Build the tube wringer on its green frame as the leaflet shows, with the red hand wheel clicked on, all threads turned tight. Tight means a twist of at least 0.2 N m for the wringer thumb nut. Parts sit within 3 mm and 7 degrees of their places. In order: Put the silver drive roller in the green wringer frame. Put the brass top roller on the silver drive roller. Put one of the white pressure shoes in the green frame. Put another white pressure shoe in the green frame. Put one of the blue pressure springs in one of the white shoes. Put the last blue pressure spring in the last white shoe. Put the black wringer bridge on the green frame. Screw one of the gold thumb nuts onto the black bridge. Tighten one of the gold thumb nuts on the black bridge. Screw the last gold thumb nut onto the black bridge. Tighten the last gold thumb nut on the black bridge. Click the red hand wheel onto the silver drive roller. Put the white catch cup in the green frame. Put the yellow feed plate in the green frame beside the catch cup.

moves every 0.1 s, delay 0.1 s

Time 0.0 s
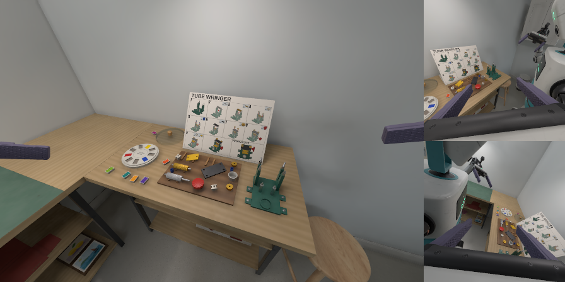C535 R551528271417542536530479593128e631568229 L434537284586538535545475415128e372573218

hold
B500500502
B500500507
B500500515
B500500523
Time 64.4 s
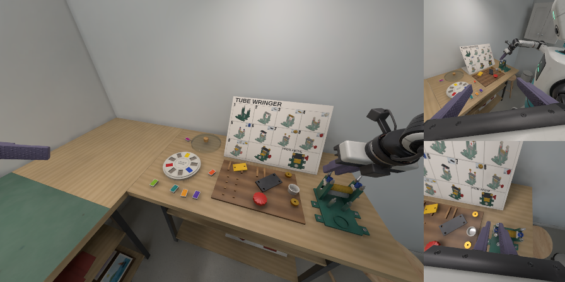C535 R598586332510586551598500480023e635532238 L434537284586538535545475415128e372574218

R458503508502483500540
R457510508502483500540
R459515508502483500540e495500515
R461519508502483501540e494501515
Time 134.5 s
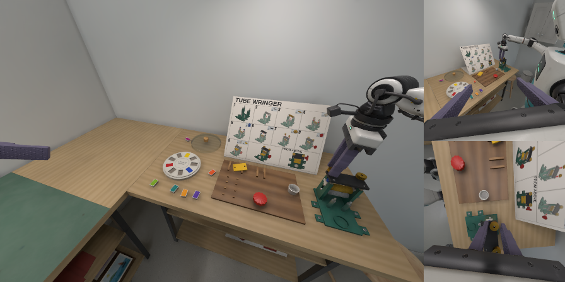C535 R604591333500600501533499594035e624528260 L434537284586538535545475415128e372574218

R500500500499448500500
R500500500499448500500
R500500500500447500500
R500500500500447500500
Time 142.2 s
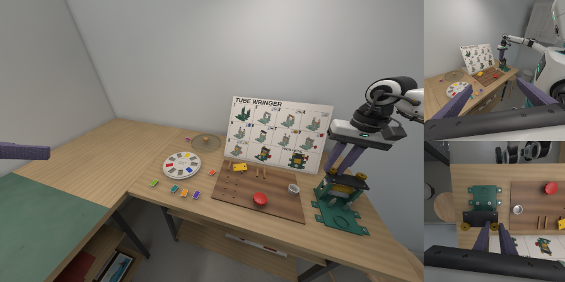C535 R604591333501600500420500561025e624530261 L434537284586538535545475415128e372574218

R500500500500553500500
R500500500500553500500
R500500500501553500500
R500500500501553500500e500495499
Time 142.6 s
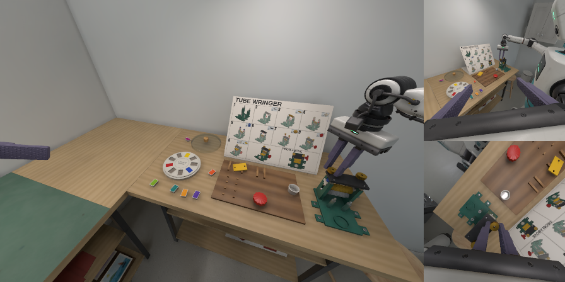C535 R604591333501600500488500599025e624530261 L434537284586538535545475415128e372574218

R500500500501554501500
R500500500501554501500
R500500500501553500500
R500500500500553500500
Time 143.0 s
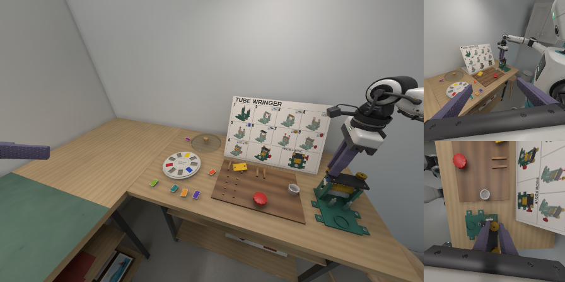C535 R604591333500600500564500577025e624528260 L434537284586538535545475415128e372573218

R500500501500553500500
R500500501500553500500
R500500501500553500500e500496498
R500499500501553500500
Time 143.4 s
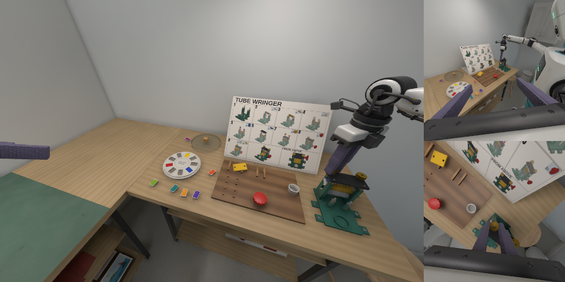C535 R604591333500600500600500507025e623528261 L434537284586538535545475415128e372573218

R501499501501554500500
R501499501500554500500
R501499501500553500500
R501499501500553500500
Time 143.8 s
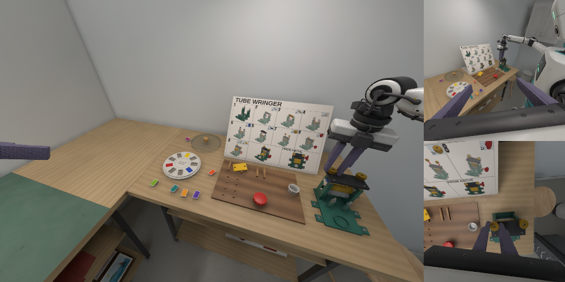C535 R604591333500600500574500433025e623527260 L434537284586538535545475415128e372574218

R501499501501554500500e500496499
R501499500501550499500
R501499500500531499500
R501499500500512500500
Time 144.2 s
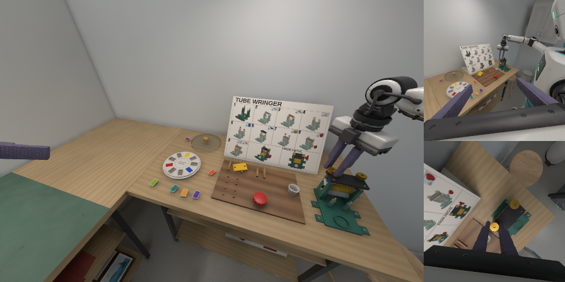C535 R604591333501600500518500402025e623526260 L434537284586538535545475415128e372574218

R500499500
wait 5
R499498500
hold
hold
R499498500500513500500
R499498500500525500500
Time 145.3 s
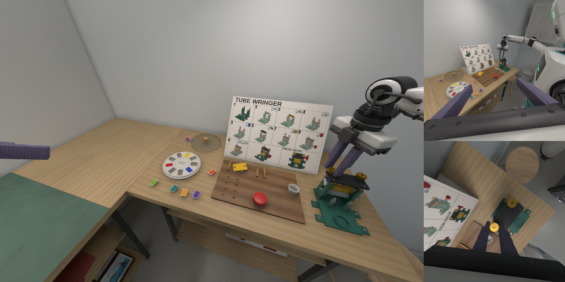C535 R604591333500600500513500401025e623526260 L434537284586538535545475415128e372573218

R500499500500519500500
hold
R500499500
hold
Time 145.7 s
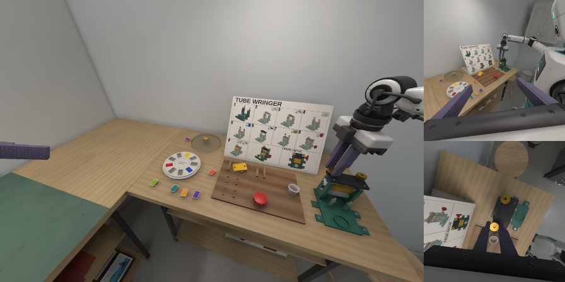C535 R604591333500600500491500400023e623526260 L434537284586538535545475415128e372574218

R500499500500502500500
R500499500500513500500
R500499500500523500500
R500499500500518500500
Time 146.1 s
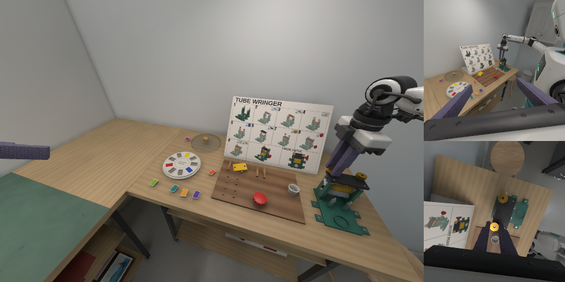C535 R604591333500600500474500404023e623526260 L434537284586538535545475415128e372573218

hold
hold
R500499500501502500512
hold
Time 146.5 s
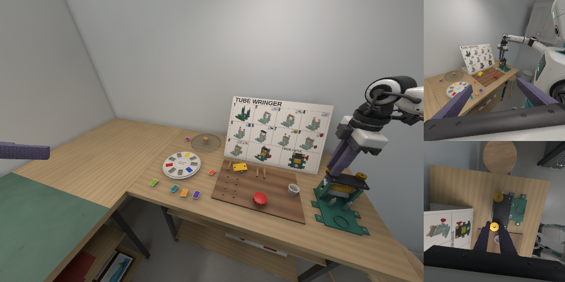C535 R604591333500600500468500405023e623526260 L434537284586538535545475415128e372573218

R500499500500501500500
hold
R500501500500497500500
R500501500500479500500e499497501
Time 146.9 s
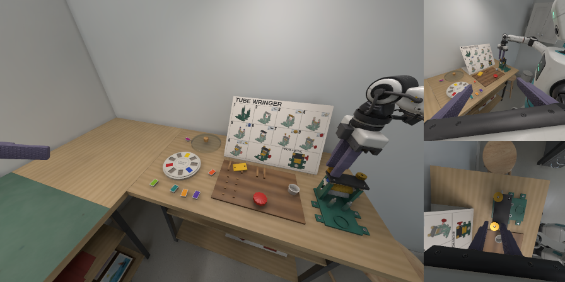C535 R604591333500600501469501405035e623526260 L434537284586538535545475415128e372574218

R500500500500460500500
R500499500500451500500
R500500500500450500500
R500501500500450499500
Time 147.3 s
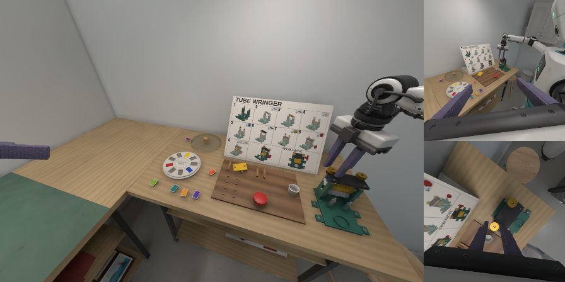C535 R604590333500600500535500406035e623526260 L434537284586538535545475415128e372573218

R500501500500450499500
R500500500500450500500
R500499500500450500500
R500500500500449500500e500498500
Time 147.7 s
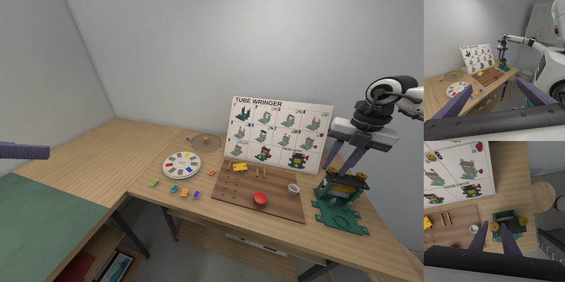C535 R604590333500600501590500456035e624528260 L434537284586538535545475415128e372573218

R500500500500449500500
R500500500500450500500
R500501500499450500500
R500500501500450500500
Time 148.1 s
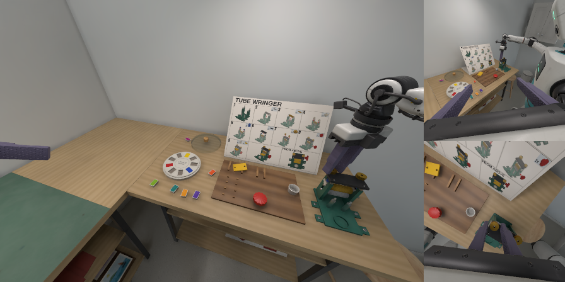C535 R604591333500600500595500531035e623528260 L434537284586538535545475415128e372574218

R500499500500450500500
R500500499500450499500
R500500500500449500500
R500500500499449500500e499497500
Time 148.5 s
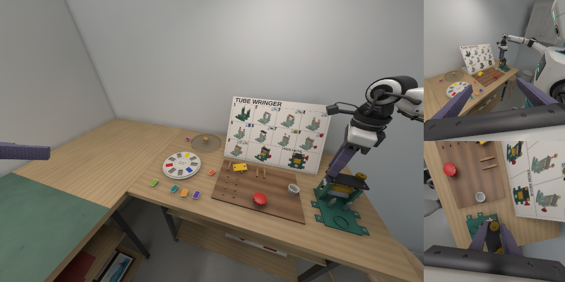C535 R604591333500600501547499588035e624529260 L434537284586538535545475415128e372574218

R500500500500450500500
R500500500500450500500
R500499500500453500500
R499491500500471500500
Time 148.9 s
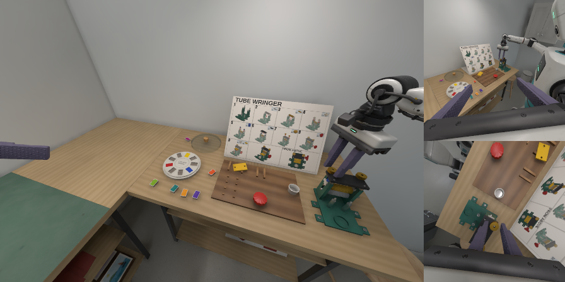C535 R604590333500600501475499597035e624529260 L434537284586538535545475415128e372573218

R497484499500489499500
R485487496501493495500
R473495492503489492527
R468502491505487491500
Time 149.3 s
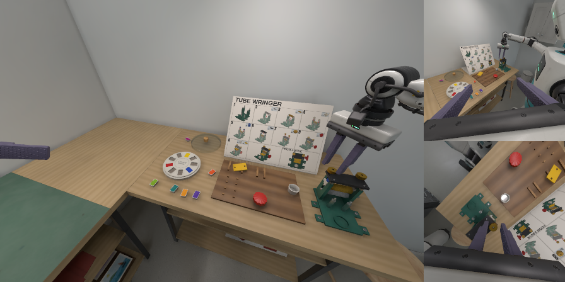C535 R598586331506600503458500591035e623527260 L434537284586538535545475415128e372573218

R467506491505486491500
R467509491505485490500
R467510491506485491500
R466511492507485492500e493496508
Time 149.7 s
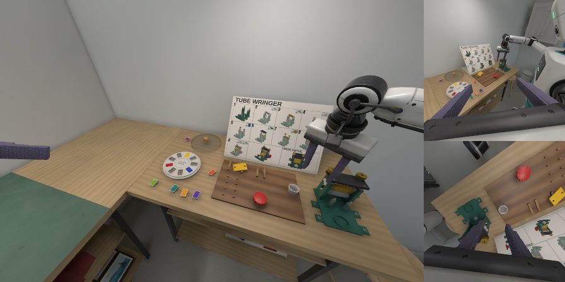C535 R583589327519597515439500579062e622526262 L434537284586538535545475415128e372573218

R467511492507485492500
R466511493507485492500
R466512493508486493500
R466513493508485494500
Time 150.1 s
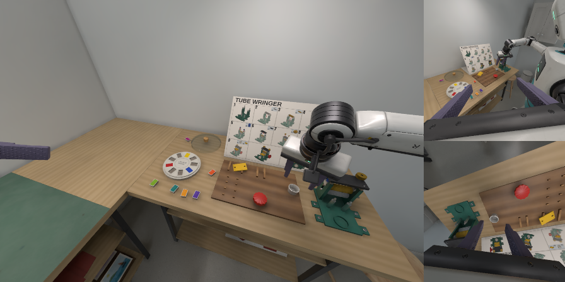C535 R568594324526591531423500564062e617525268 L434537284586538535545475415128e372574218

R466513493509485494500
R466514494509485494500
R466515495509485495500
R467516496510485496500
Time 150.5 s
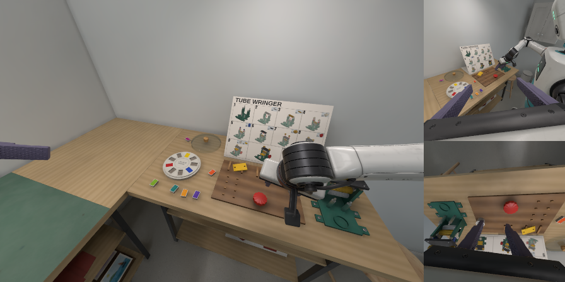C535 R553600321525583549410500544062e609528276 L434537284586538535545475415128e372574218

R470517497509486496500
R478516498506490498500
R488514500504495499500
R495509501
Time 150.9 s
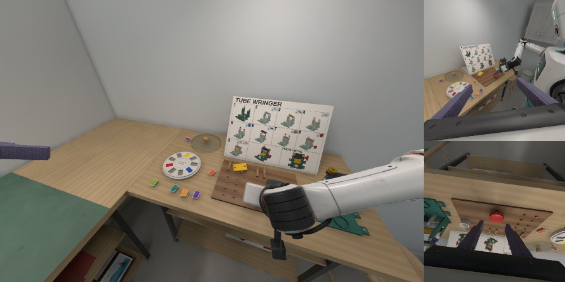C535 R544607321520577561405500531062e602533282 L434537284586538535545475415128e372574218

hold
hold
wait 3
R501500500
hold
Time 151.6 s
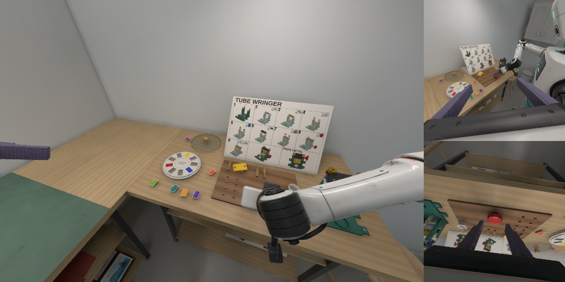C535 R543608321520576561405500530062e601533282 L434537284586538535545475415128e372574218

hold
hold
R501507502500499500500
R501514504
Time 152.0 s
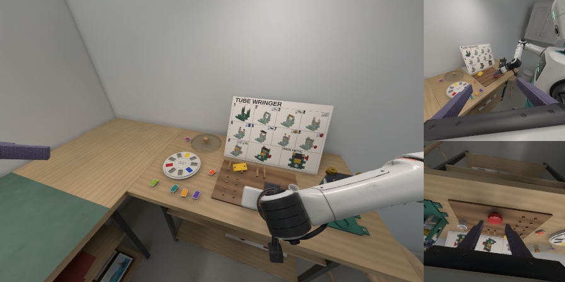C535 R544609321519576562405500530062e602534282 L434537284586538535545475415128e372574218

R501516505
R501514505
R501509503
hold
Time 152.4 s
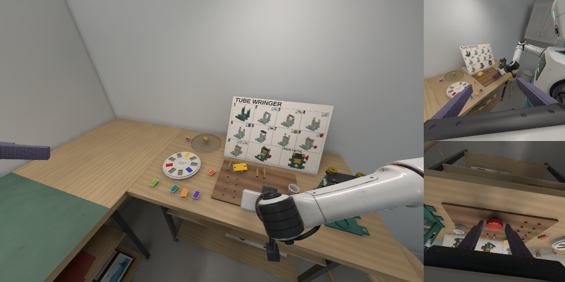C535 R544615323519576562405500530062e601537282 L434537284586538535545475415128e372574218

hold
R500500499500500501460
R500500500500500500460
R500500500500500500460
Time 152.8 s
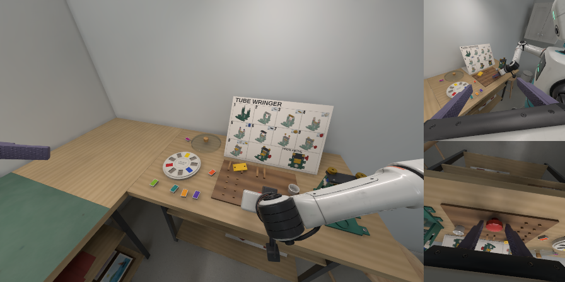C535 R544615323519576562404500530062e602537282 L434537284586538535545475415128e372574218

hold
R500500500500500500460
R500500500500500500490
R500500500500500500490
R500500500500500500490
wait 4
R501490500e503491498
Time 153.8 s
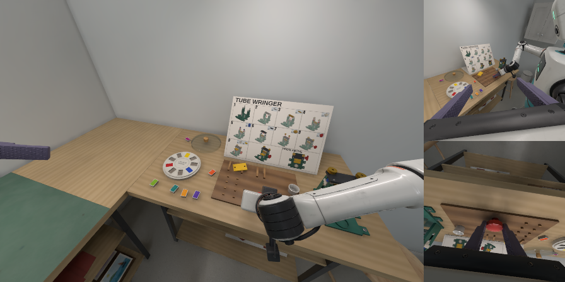C535 R544615323519577562404500530046e602537282 L434537284586538535545475415128e372574218

R504480499499500501500e507483494
R513475498494504503500
R523474496490508506500
R531476494488510508500
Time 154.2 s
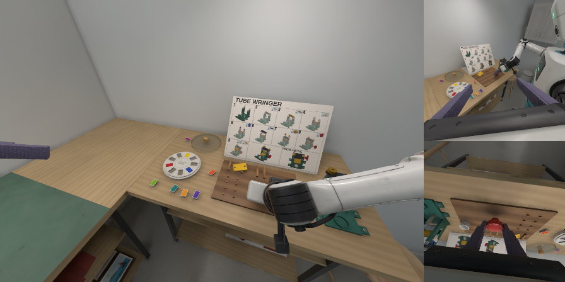C535 R550605322518582554406498535046e609529276 L434537284586538535545475415128e372574218

R535478493488511509500
R537482493488511510500
R538484494489511510500
R539486494490511510500
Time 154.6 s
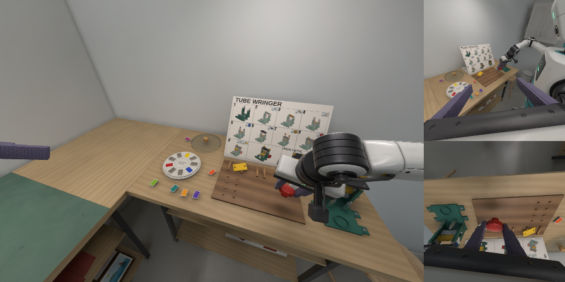C535 R566597319512592536414492551046e624527260 L434537284586538535545475415128e372574218

R539487494490511511500
R538489495490512511500
R538490495491512511500
R538491495492512512500
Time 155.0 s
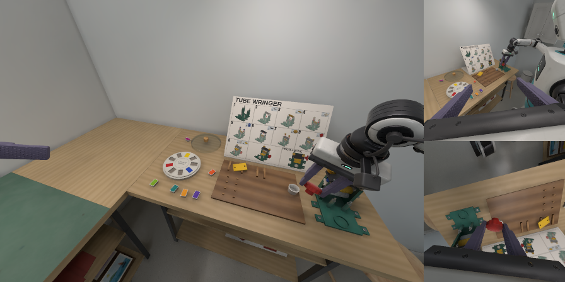C535 R583591317500598521426486566046e632529246 L434537284586538535545475415128e372574218

R538492495493512513500
R537493496494512513500
R537493497494512512500
R537495497494512512500
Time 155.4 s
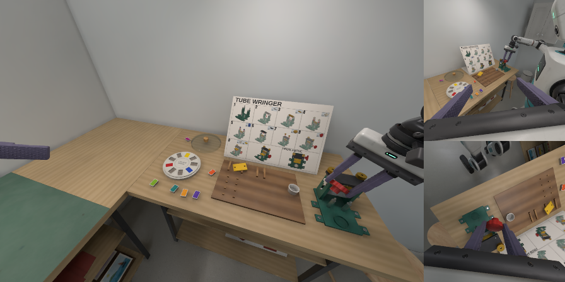C535 R599588315483598512443480580046e635532236 L434537284586538535545475415128e372574218

R537496498495512513500
R537497498496512513500e502500489
R537498498497512513500
R536499499498513513500
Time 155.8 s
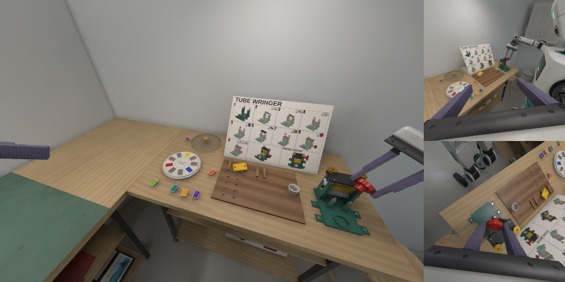C535 R615586314465593511463476590046e636533232 L434537284586538535545475415128e372573218

R536503500497513513500
R536505501498513513500
R534508502499513513500
R532514503500513513500
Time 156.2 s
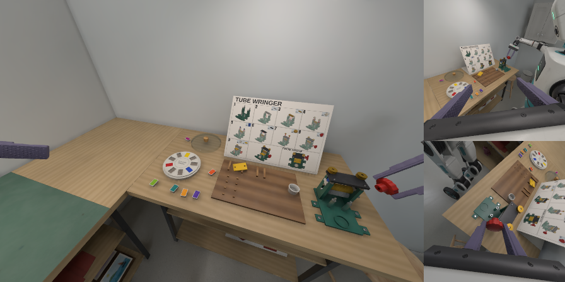C535 R631588314449584517487473596046e636535233 L434537284586538535545475415128e372573218

R529519504500513513500
R521526505500513512500
R513531506500513512500
R503533508501514513500
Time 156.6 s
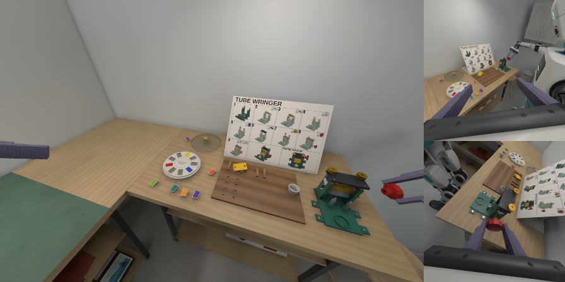C535 R640599316437573528511473596046e635541240 L434537284586538535545475415128e372573218

R495533508502513512500
R491527506502509508500
R490520505501505504500
R492510504500503502500
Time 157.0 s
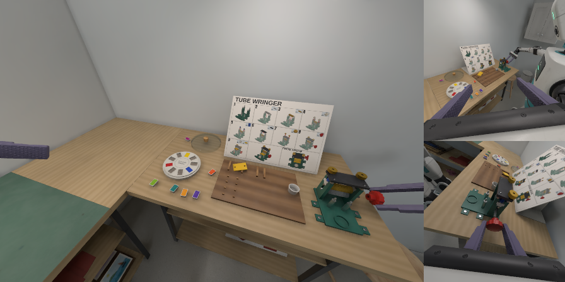C535 R637611319433563538528474592046e635548238 L434537284586538535545475415128e372573218

R495503502
hold
R499500500
hold
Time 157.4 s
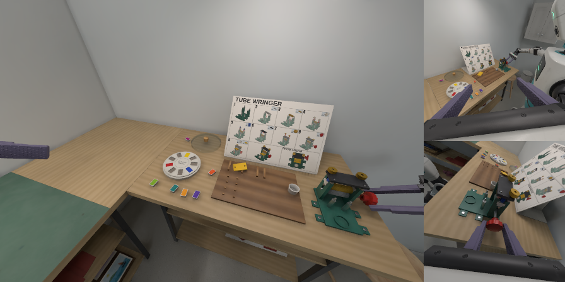C535 R635612319433563539529474592046e635548237 L434537284586538535545475415128e372573218

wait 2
R498500500500499500500
R496500501
R495500502
R496500501
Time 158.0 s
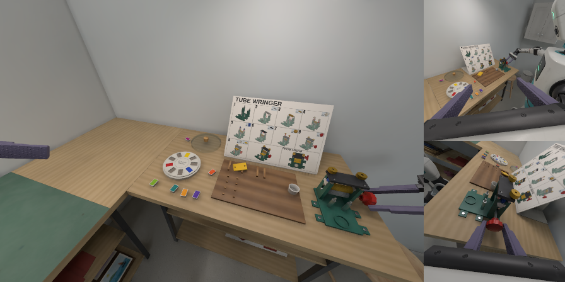C535 R634612320433563538529474592046e635548237 L434537284586538535545475415128e372573218

R497500501
R497500501
R497500501
R497500501
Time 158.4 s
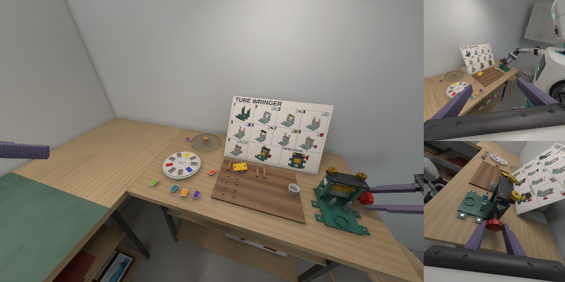C535 R633612320433563539529474592046e635547236 L434537284586538535545475415128e372573218

hold
hold
hold
R496500501
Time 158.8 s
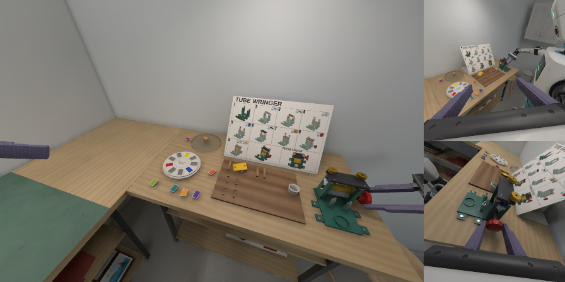C535 R632612320433563539529474592046e635547236 L434537284586538535545475415128e372573218

R492500502
R491499503
R491499503
R488499504
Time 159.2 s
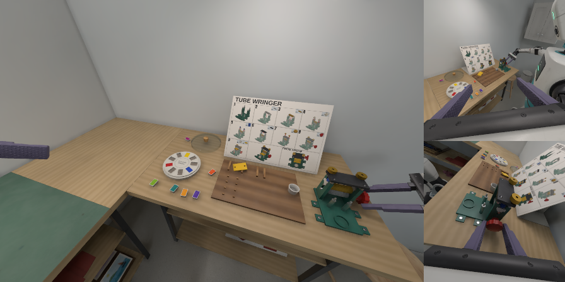C535 R630612321433564539529474592046e636547235 L434537284586538535545475415128e371573219

R485499505
R485499505
R485500505 L498501500
hold
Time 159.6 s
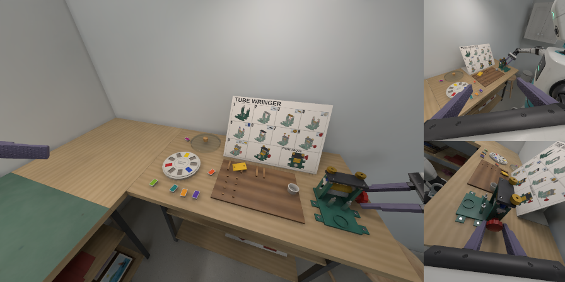C535 R629612321434564539530474592046e635546234 L434537284586538535545475415128e371573219

hold
R490500504
R496500502 L499500501
R501499500501498502500
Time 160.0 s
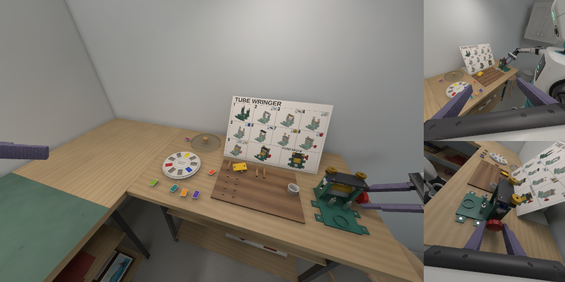C535 R630612321434564539529474592046e635547235 L434537284586538535545475415128e371573218

R505499499
R505499499
R503499499 L500500500
R504499498 L501500500
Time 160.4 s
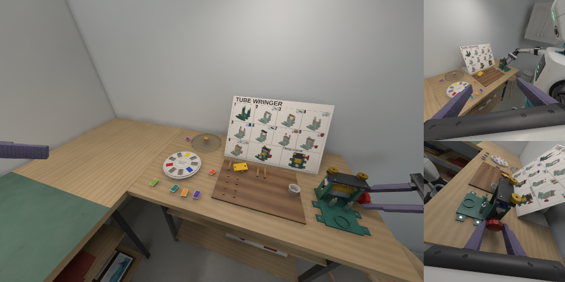C535 R631612321432563538528474592046e635548236 L434537284586538535545475415128e372573218

hold
R504499498 L500500500
hold
R504499498500500500511
hold
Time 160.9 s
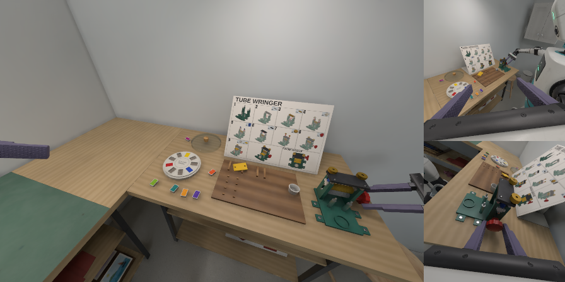C535 R631612321432563538528474592046e635548236 L434537284586538535545475415128e372573218

hold
hold
R502499499
R504493499
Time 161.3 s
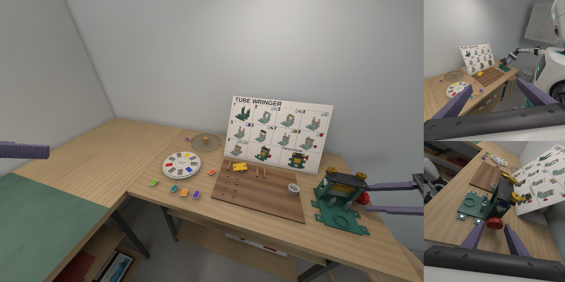C535 R632612320432563539528474592057e635548236 L434537284586538535545475415128e372573219

R507483498499501500500e501491498
R509470497498504498500
R506460497498506497495
R495456500496510496500
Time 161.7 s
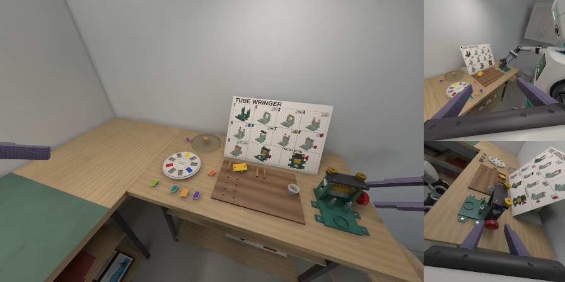C535 R635600319436565541532475591057e637543231 L434537284586538535545475415128e372574218

R481457504495513495500
R469464507494514495500
R461471508494514496500
R455480509493514497500 L500500500
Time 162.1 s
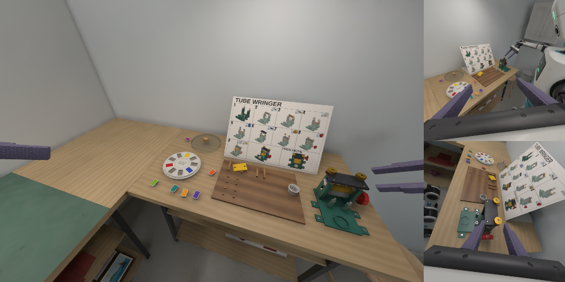C535 R623584322451574546549479585052e638539218 L434537284586538535545475415128e372574218

R452488509492514497500
R450495510492514498500
R450502511492515499500
R451511511492515499500
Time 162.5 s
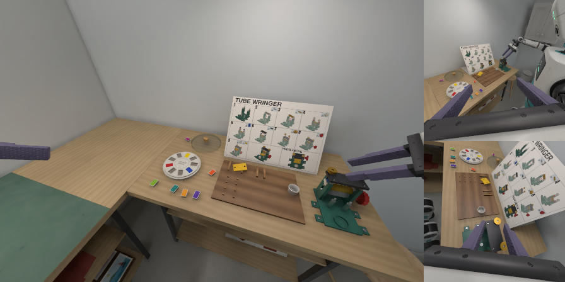C535 R602582326464581547566486574052e638538222 L434537284586538535545475415128e372574218

R454519510492515499500e496494529
R459529509491516500500e494494533
R465535509491516501500e493498534
R475541507492515502500e492502530
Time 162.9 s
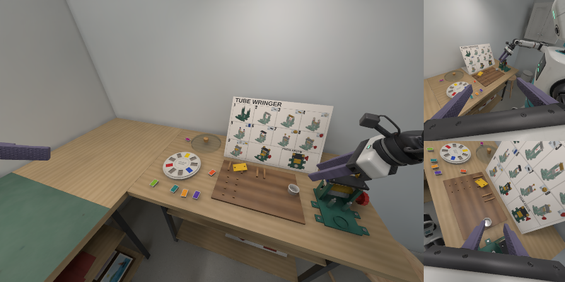C535 R584593331476587542581494558052e636536236 L434537284586538535545475415128e372574218

R484542506493513502500
R492534504495509501500
R497524502498505501500
R500512500
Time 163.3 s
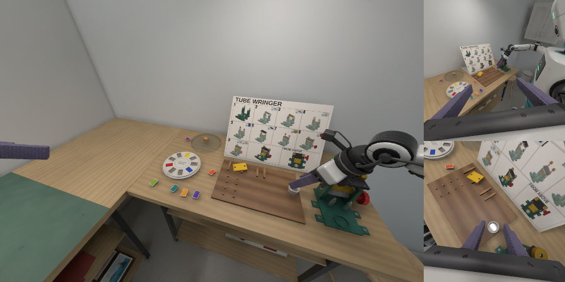C535 R579608333480590539589500546052e633538244 L434537284586538535545475415128e372573218

R500504500500500500500
hold
R500500500
R500501500
